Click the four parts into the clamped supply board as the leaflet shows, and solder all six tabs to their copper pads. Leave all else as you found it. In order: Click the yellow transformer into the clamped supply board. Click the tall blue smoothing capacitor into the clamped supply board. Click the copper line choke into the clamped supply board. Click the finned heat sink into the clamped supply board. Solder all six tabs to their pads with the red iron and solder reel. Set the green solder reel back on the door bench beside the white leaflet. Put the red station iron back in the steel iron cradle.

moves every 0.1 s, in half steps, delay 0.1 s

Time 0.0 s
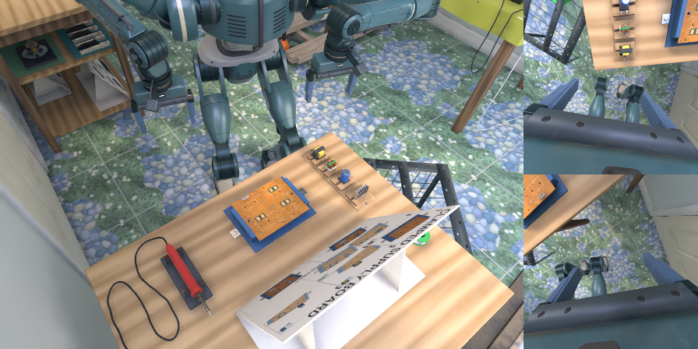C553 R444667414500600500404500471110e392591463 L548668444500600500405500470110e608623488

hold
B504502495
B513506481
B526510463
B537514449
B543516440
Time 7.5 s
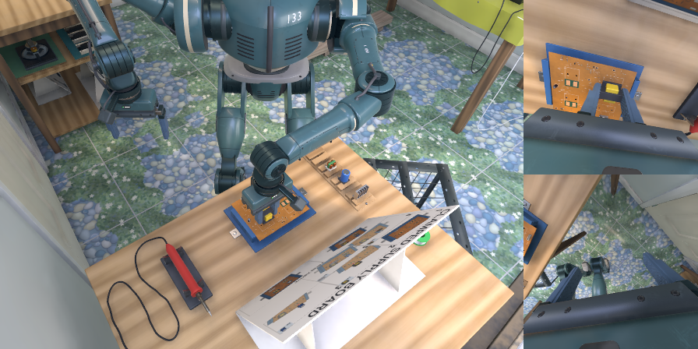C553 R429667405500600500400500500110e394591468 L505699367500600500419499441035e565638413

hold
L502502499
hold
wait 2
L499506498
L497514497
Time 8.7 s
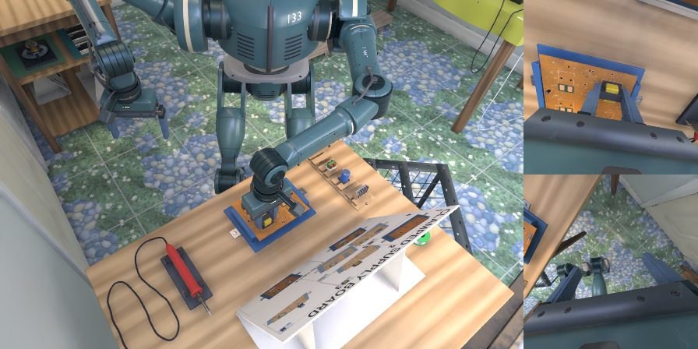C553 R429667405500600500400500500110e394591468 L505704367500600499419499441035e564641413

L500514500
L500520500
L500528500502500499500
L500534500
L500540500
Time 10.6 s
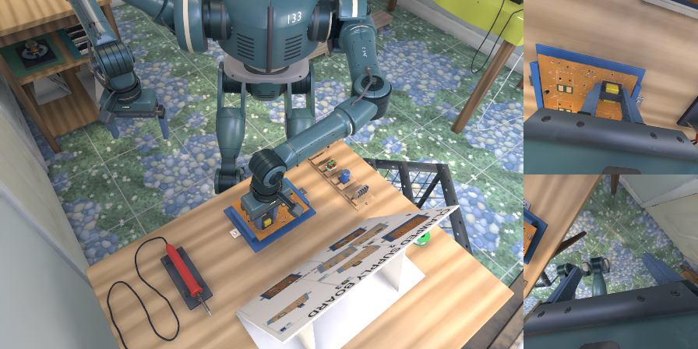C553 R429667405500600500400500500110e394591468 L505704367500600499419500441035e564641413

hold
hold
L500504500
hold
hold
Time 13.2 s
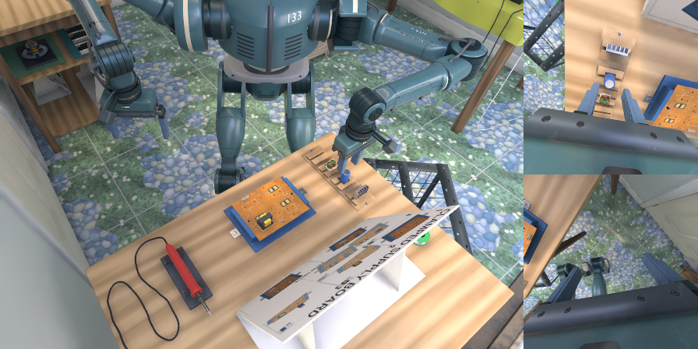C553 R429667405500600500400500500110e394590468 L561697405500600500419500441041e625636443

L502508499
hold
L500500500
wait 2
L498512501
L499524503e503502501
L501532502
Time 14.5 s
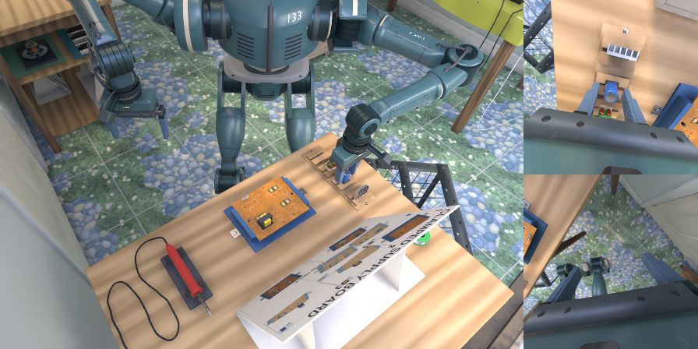C553 R429667405500600500400500500110e394590468 L561707405500600500419500441041e625640442

hold
L500498500501500502469
hold
hold
hold
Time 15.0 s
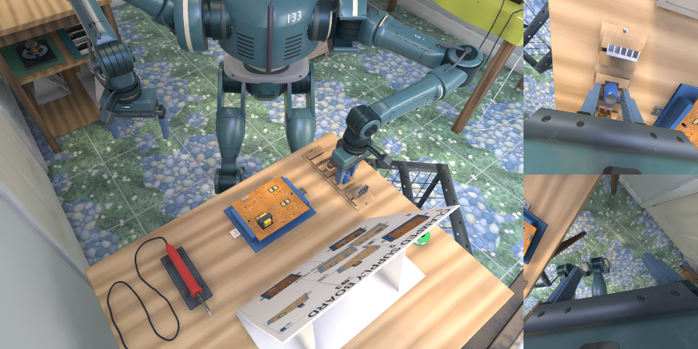C553 R429667405500600500400500500110e394590468 L561707405499600500419500441027e625640442

hold
hold
hold
hold
L500484500
L497464497
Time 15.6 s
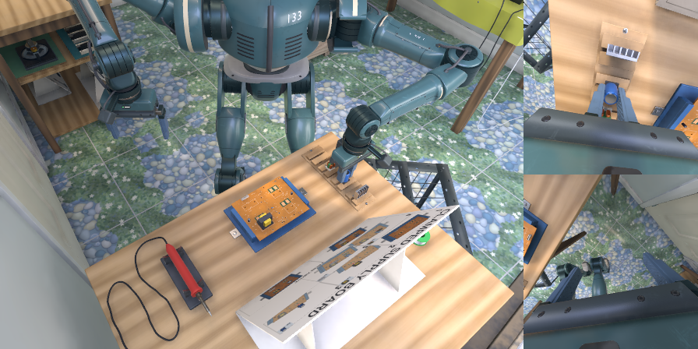C553 R429667405500600500400500500110e394590468 L561706405500600500419500441022e625639442

L484444489
L465436478
L441450463
L424474449e432484436
L416490444e422486436
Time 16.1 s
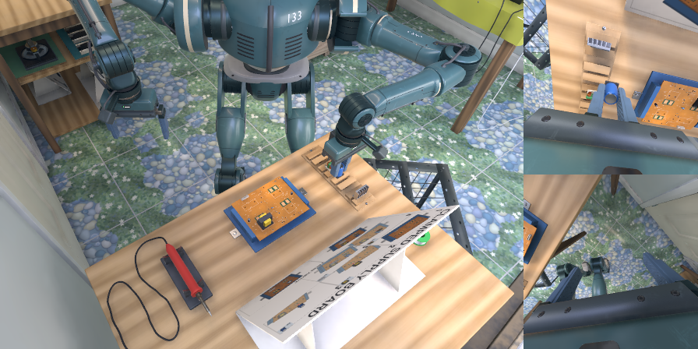C553 R429667405500600500400500500110e394591468 L549693397500600501419500441022e615634432

L414498444
L415500446
L418502445
L427512451
L440520459
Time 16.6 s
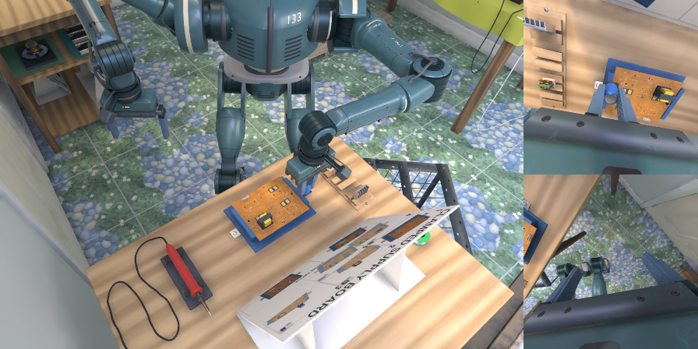C553 R429667405500600500400500500110e394591468 L527694382500600501419500441022e592634418

L462526475
L484528489
L496518495
L497506499
hold
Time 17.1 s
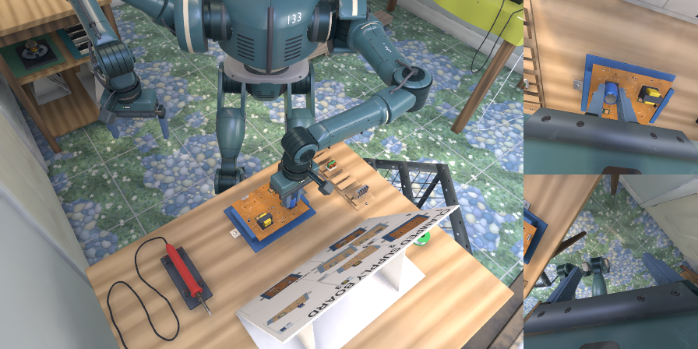C553 R429667405500600500400500500110e394591468 L521699378500600500419500441022e586637416

hold
hold
L501504502
L499510503
L500512500
L500512500
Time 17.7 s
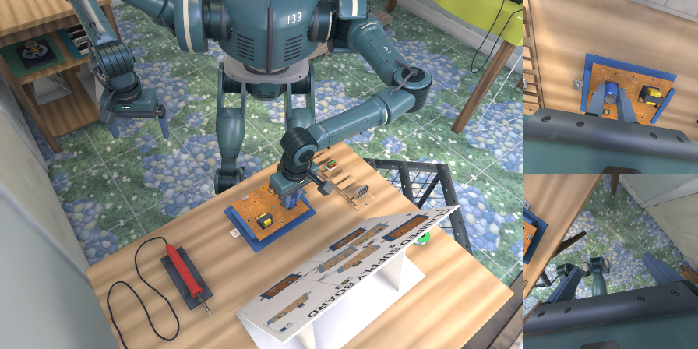C553 R429667405500600500400500500110e394591468 L521701379500600500419500441022e586638416

L500510500
L500510500
L500516500
L501522502
L501530502
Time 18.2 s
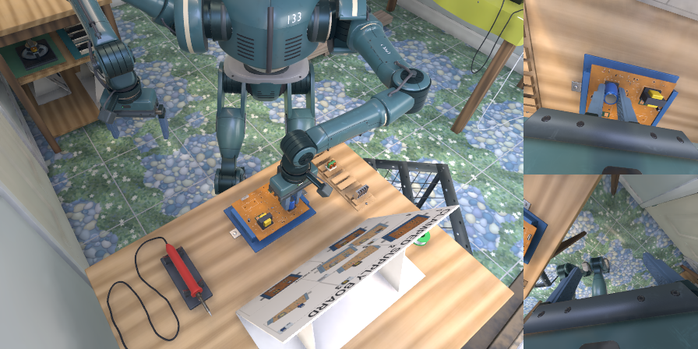C553 R429667405500600500400500500110e394591468 L521702379500600500419500441022e586639416

L501538502
L501544502
L501550502
L501544502
hold
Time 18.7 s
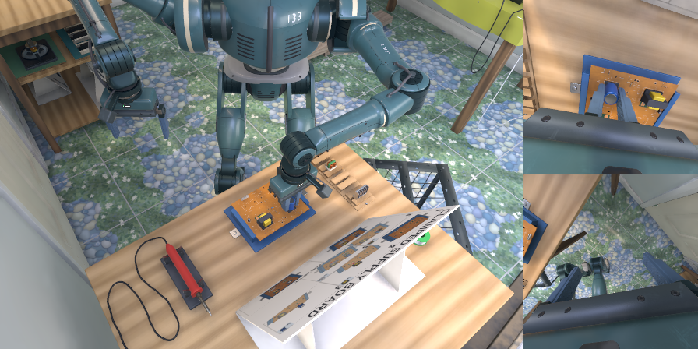C553 R429667405500600500400500500110e394591468 L521703379500600499419500441022e585640416

hold
L501530502
L501518502
L499506503
L499496503
L499492503
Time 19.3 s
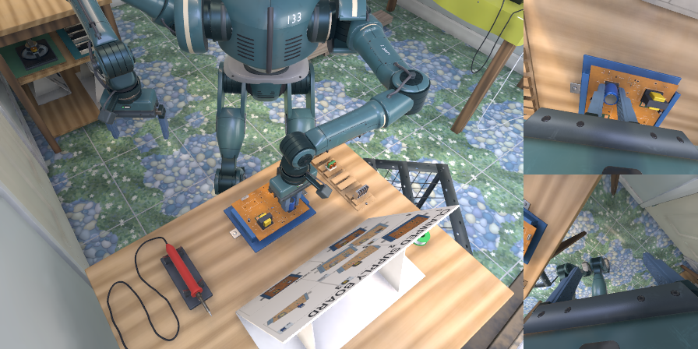C553 R429667405500600500400500500110e394591468 L521703379500600499419500441022e586639416

L499490503
L498488501
hold
hold
L499492503500500500513
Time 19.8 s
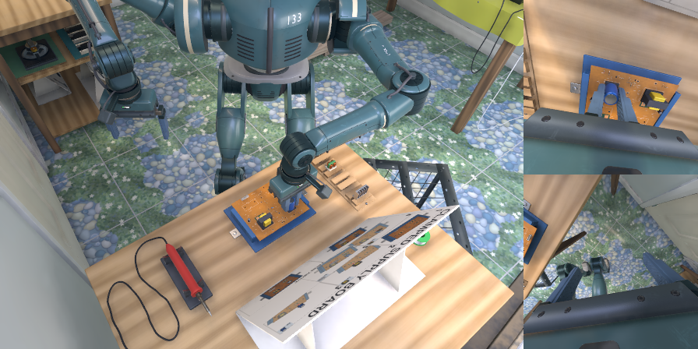C553 R429667404500600500400500500110e394591468 L521703379500600500419500441022e586639416

L499496503
hold
hold
hold
hold
hold
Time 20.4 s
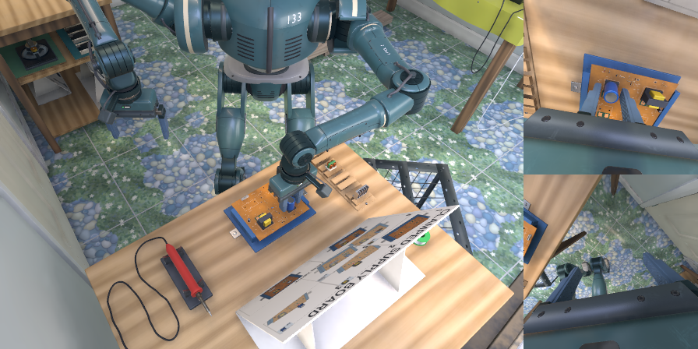C553 R429667405500600500400500500110e394591468 L521703379500600500419500441035e586639416

hold
L500482500
L503462501
L509438508
L517426520500500500509
L538438544
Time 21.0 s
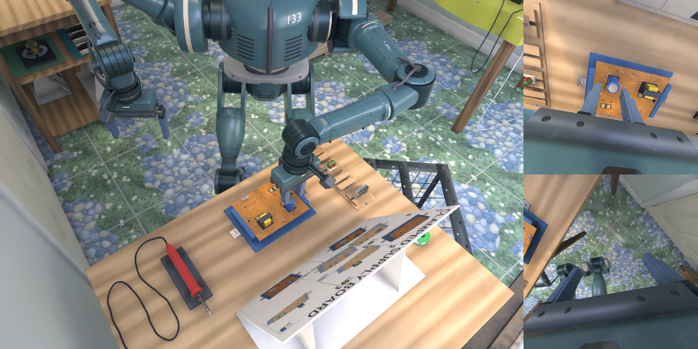C553 R429667405500600500400500500110e394591468 L523691381500600500419500441040e589633417

L558462565
L566484577e580484539
L566496579
L569502580
L568508578
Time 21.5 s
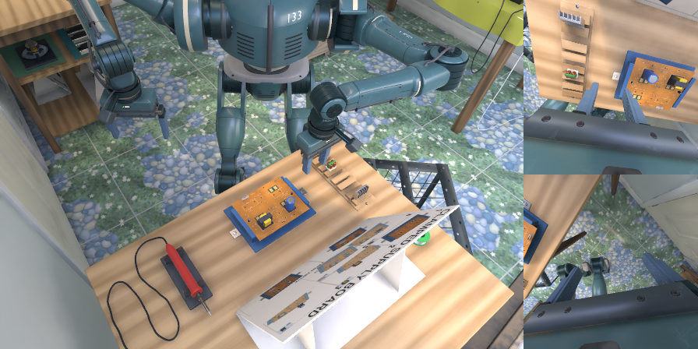C553 R429667405500600500400500500110e394590468 L540685401500600499419499441044e610630429

L561518570
L552534561
L538548544
L523554526
L511550513
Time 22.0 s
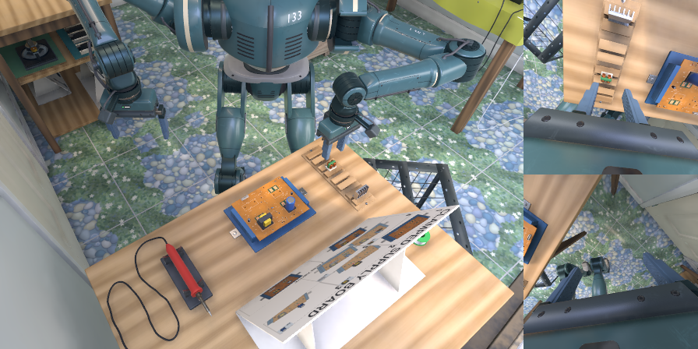C553 R429667405500600500400500500110e394590468 L552695415500600500419500441044e623635440

L504540505
L501522502
L500508500
hold
hold
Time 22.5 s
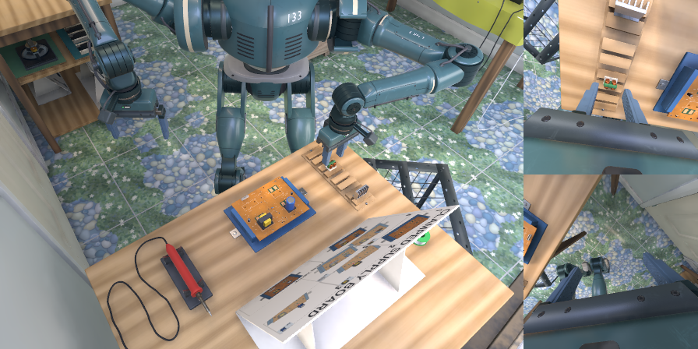C553 R429667405500600500400500500110e394590468 L552700416500600500419500441044e623638440

hold
L502514499
L504528499499502498500e498502501
L502534499e496504495
L500528500500500500500e495510497
L500518500
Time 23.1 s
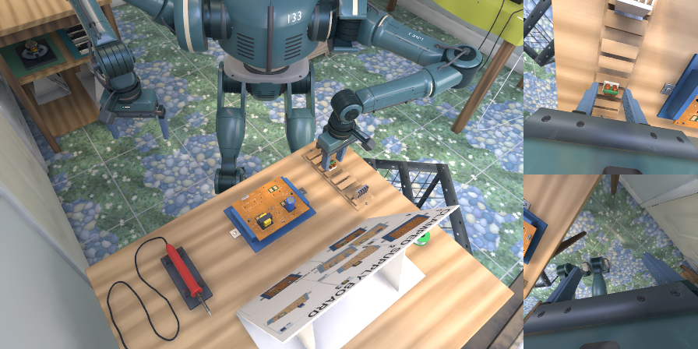C553 R429667405500600500400500500110e394591468 L553707416501600500419501442044e623640440

L500506500
hold
L500500500500500500469
L500500500
hold
hold
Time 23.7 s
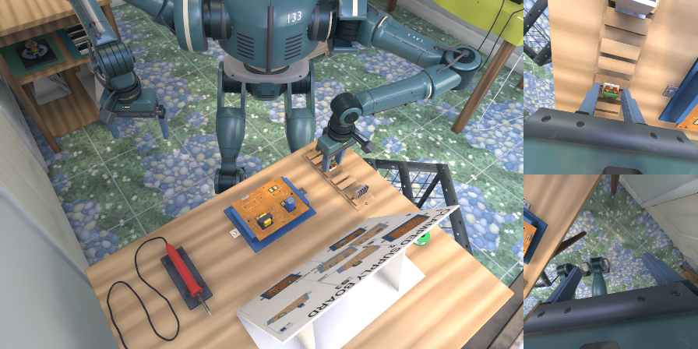C553 R429667405500600500400500500110e394591468 L553708416500600500419500442034e623640440

hold
hold
hold
hold
L500482500
L497462499
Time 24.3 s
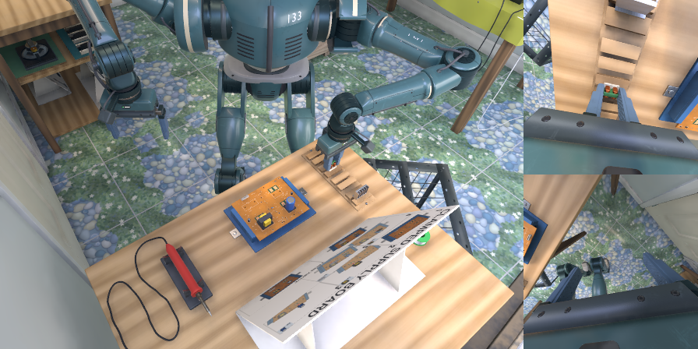C553 R429667405500600500400500500110e394591468 L553706416500600500419500442025e623639440

L482444489
L465436476
L441450463
L423472452
L415490446
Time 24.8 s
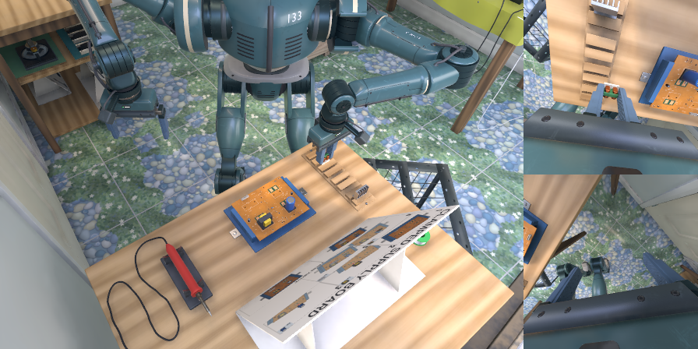C553 R429667405500600500400500500110e394591468 L541693408501600501419501442025e612634430

L414498444
L414502444e415498453
L416504446e415494461
L425510453e422504469
L439518461e438512479
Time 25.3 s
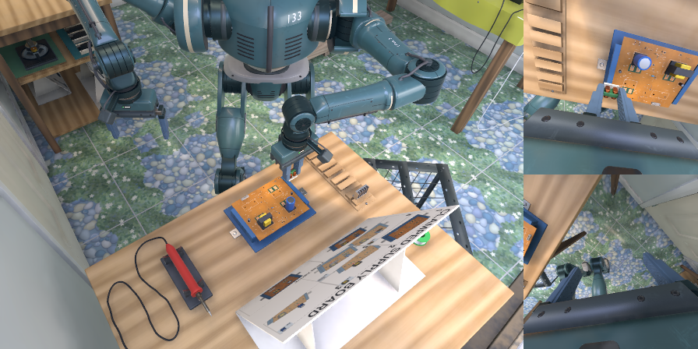C553 R429667405500600500400500500110e394591468 L518694394501600501419501442025e589634417

L462526475
L483530487
L494520494
hold
hold
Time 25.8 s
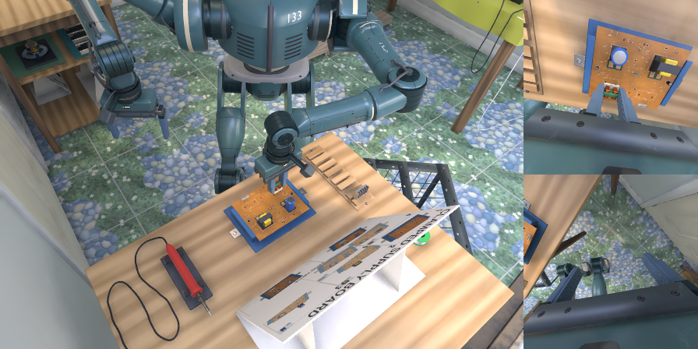C553 R429667405500600500400500500110e394590468 L512699390500600500419500442025e583637415

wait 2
L504506499
L506510498
L504512499
L500510500
L500510500
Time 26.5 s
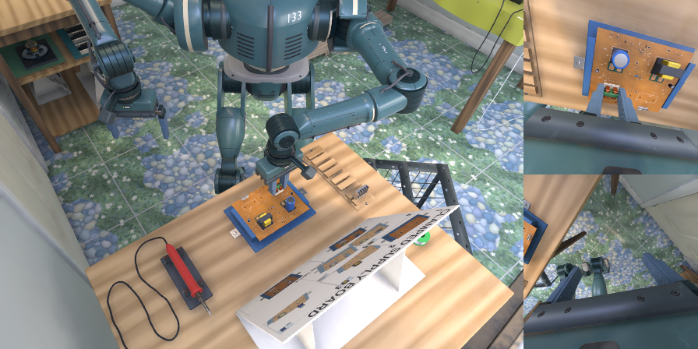C553 R429667405500600500400500500110e394590468 L513701390500600500419500442025e583638415

L500510500
L500514500
L500516500
L500522500
L500530500
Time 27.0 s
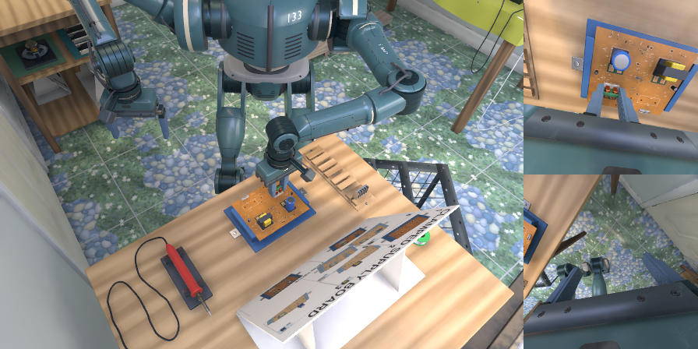C553 R429667405500600500400500500110e394590468 L513703390500600500419500442025e583639415

L500540500
L500546500
hold
hold
hold
L500530500
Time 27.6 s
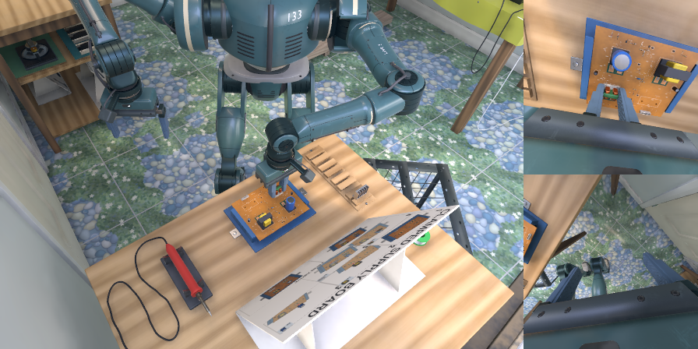C553 R429667405500600500400500500110e394590467 L513704390500600499419500442025e583640415

L500518500
L500506500
L500498500
L500492500
L500490500
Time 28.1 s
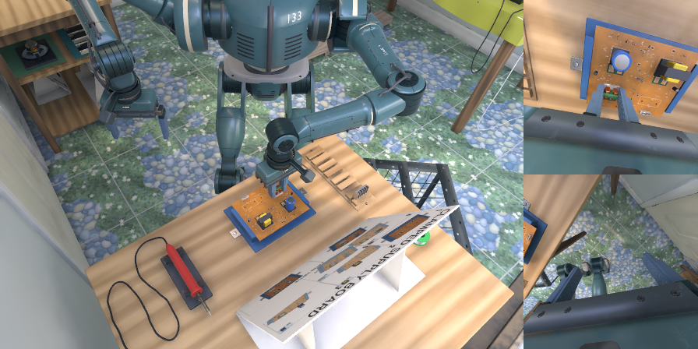C553 R429667405500600500400500500110e394591468 L513704390500600500419500442025e583639415

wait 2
L500494500502500499513
L500496500
hold
L501504502
hold
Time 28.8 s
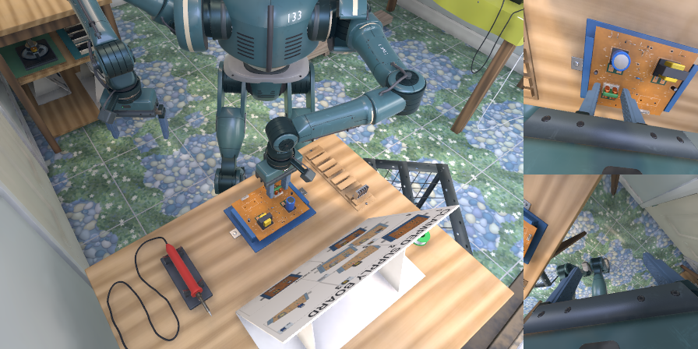C553 R429667405500600500400500500110e394590468 L513703390500600500419500442038e583639415

hold
hold
hold
hold
L500482500
L504460501500500500518
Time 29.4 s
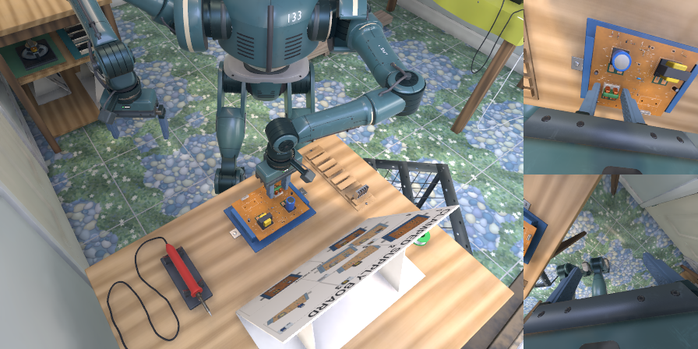C553 R429667405500600500400500500110e394590468 L513702390501600500419501442038e583639415

L519436500
L540428501
L571444504
L594470504500500500500
L604488503
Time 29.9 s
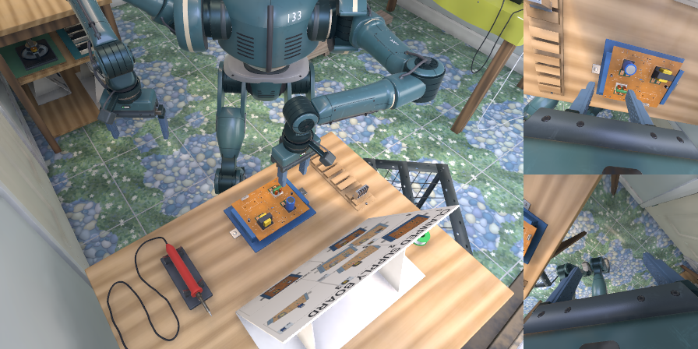C553 R429667405500600500400500500110e394590468 L525688390500600500419500441056e591632418

L607498504
L609502504e584498554
L609502504
L604506503
L599516505
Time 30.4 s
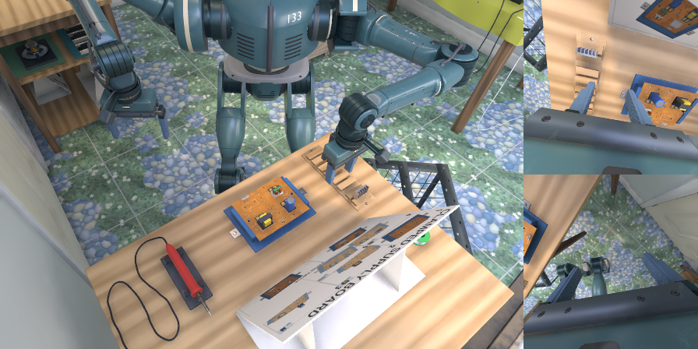C553 R429667405500600500400500500110e394591468 L557688392500600500419500442056e618633435

L579532503
L553544501
L528546501
L511538501500498500500
L504522499
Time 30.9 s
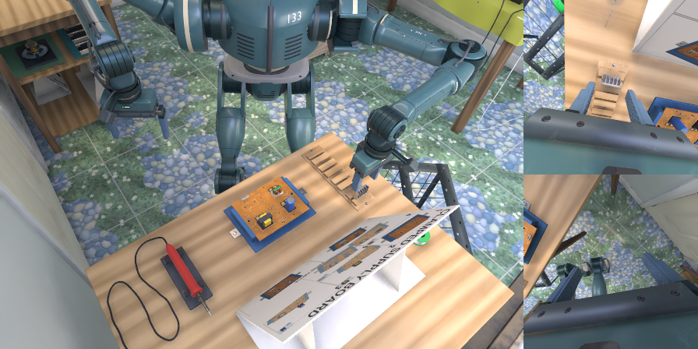C553 R429667405500600500400500500110e394591468 L570698392500600500419500441056e625637443

L502508499500500500500
hold
hold
hold
L497510499
L497522499
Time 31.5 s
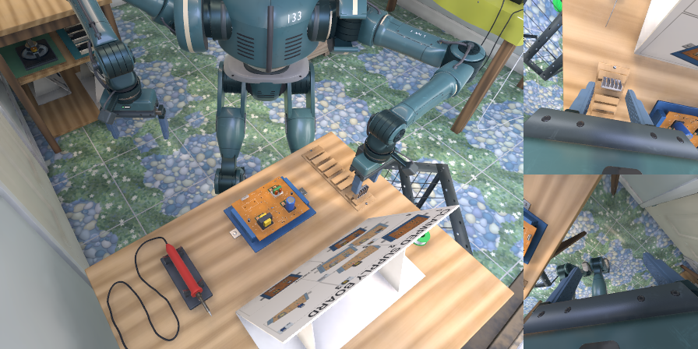C553 R429667405500600500400500500110e394591468 L570700392500600500419500441056e625638443

L497530499
L500532500
L500530500
L500522500
L500512500
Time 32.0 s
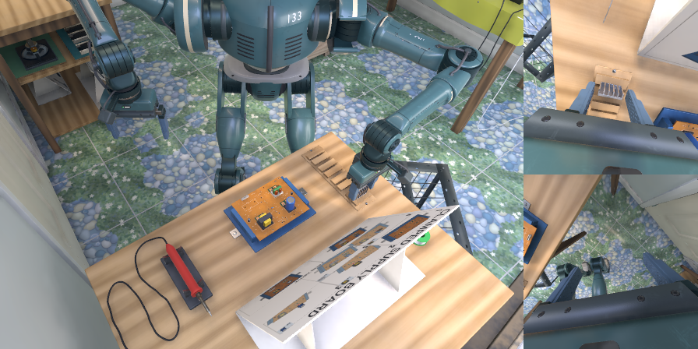C553 R429667405500600500400500500110e394591468 L570708392500600500419500441056e625641442

hold
hold
L500500500500502500471
hold
hold
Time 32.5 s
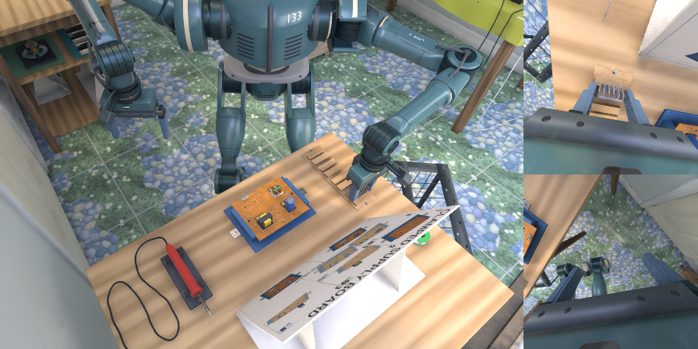C553 R429667405500600500400500500110e394591468 L570708392500600500419500442041e625641442

hold
hold
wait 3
L500482500
L498462501e503480501
L487438498e497470497
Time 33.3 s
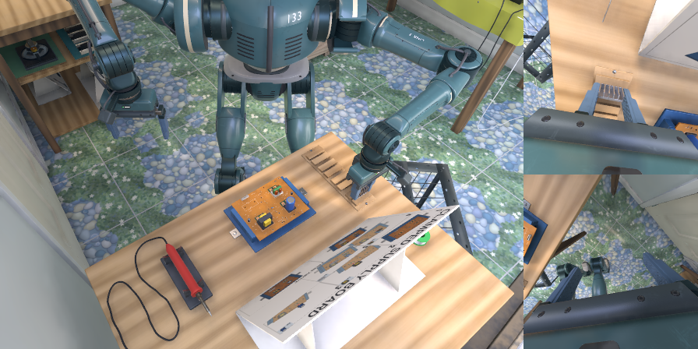C553 R429667405500600500400500500110e394591468 L570707392500600500419500442039e625641442

L473424496
L444432491
L420452487
L404476486
L398492486
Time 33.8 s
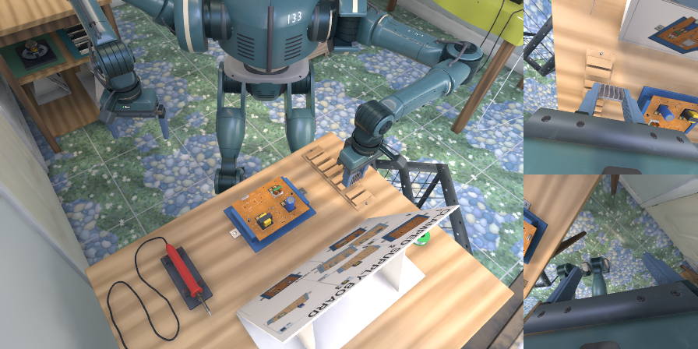C553 R429667405500600500400500500110e394591468 L556690390500600500419500442039e615633432

L398500484
L398500484
L398500484e416490456
L398500484
L398500484
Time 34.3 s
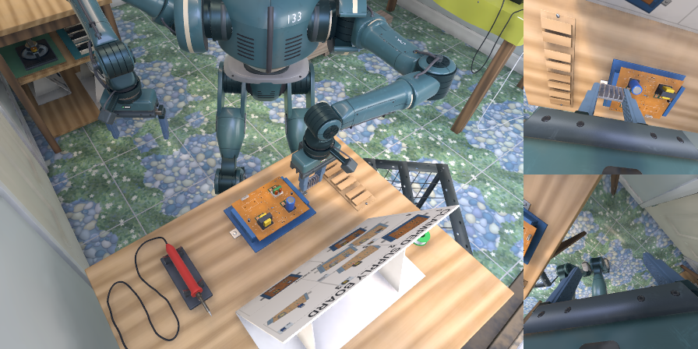C553 R429667405500600500400500500110e394591468 L528689385501600500419501442039e592632418

L398500486499498503500
L400504485
L406512485
L424526487
L446536491
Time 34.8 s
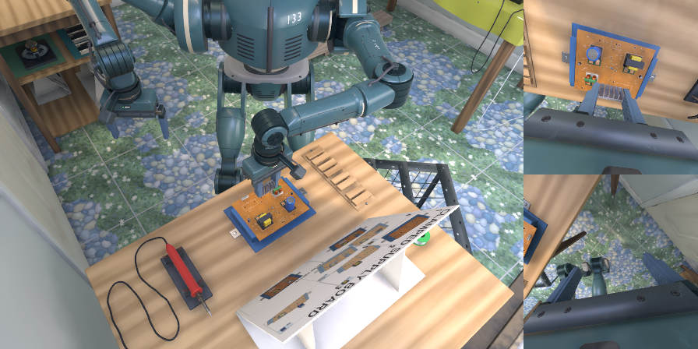C553 R429667405500600500400500500110e394591468 L501691381500600500419500441039e567634413

L471538495
L489534497
L497520499
L500508500
hold
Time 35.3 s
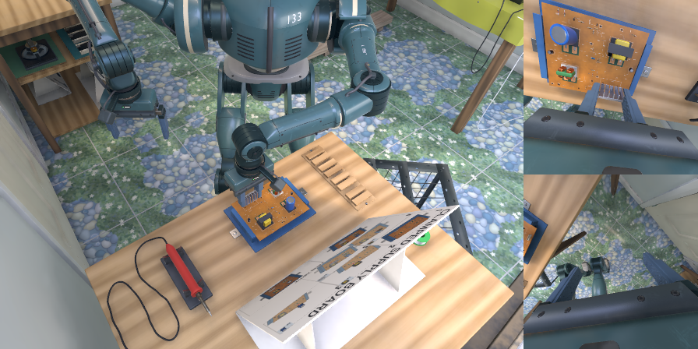C553 R429667405500600500400500500110e394591468 L495699380499600500419499441039e563638413

hold
hold
L503506501
L503512501500502500500
L502514499
L500512500
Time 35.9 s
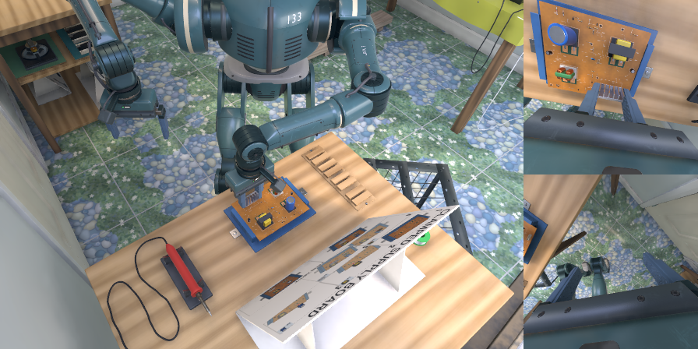C553 R429667405500600500400500500110e394591468 L495700380499600500419499442039e563639413

L500512500
L500510500
L500512500
L500514500
L500520500
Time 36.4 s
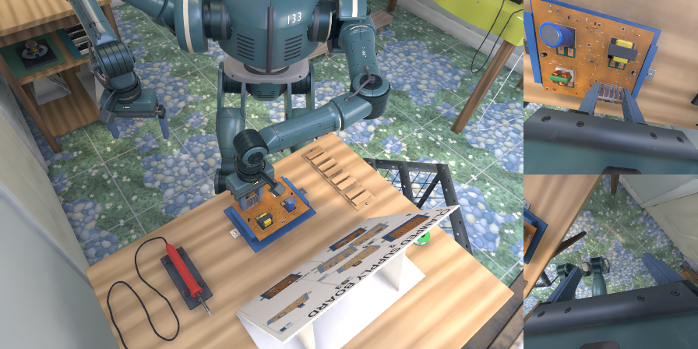C553 R429667405500600500400500500110e394591468 L496703380500600500419499442039e563640413

L500528500
L501536502
L501542502
L501542502
hold
